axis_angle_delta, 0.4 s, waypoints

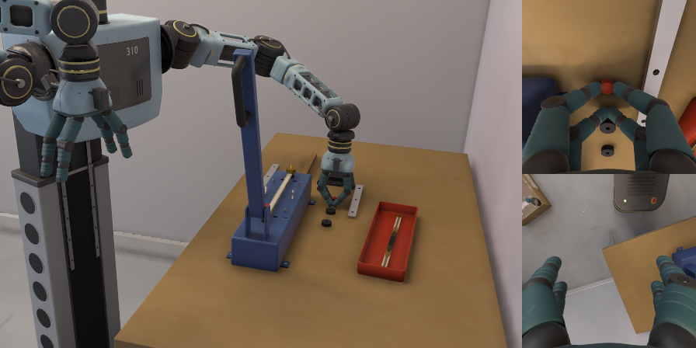R 329 -261 305, 0 0 -100, 0 100 0, 112, tips 19 -66 131, 19 66 131, -19 66 131, -19 -66 131. L 448 416 17, 2 -7 -100, 94 33 0, 11, tips 19 11 131, 19 -16 131, -19 -7 131, -19 4 131. Base. Camera 1034 -813 640, -51 77 -38, 82 57 3

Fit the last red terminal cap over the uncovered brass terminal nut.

right position: 0.0 0.0 0.0
left position: -0.2 -0.1 5.8; gripper: 0.0; thumb: 0.0 -0.8 -0.3; index: 0.0 1.3 -0.5; middle: 0.0 1.1 -0.5; ring: 0.0 -1.3 -0.6
